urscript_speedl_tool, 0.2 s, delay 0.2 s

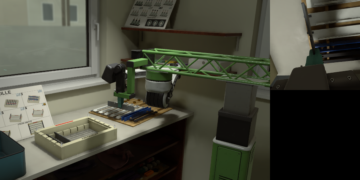R -80 564 1787, 1 100 0, 56 -1 83, 3. Base. Camera 678, 1 25 97, 100 -3 0

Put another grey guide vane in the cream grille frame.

speedl(in_tool([0.003, -0.248, -0.024, -0.03, -0.01, 0.03]), a=5)
rq_move(254)
set_base([0.000, 0.000, 0.00])
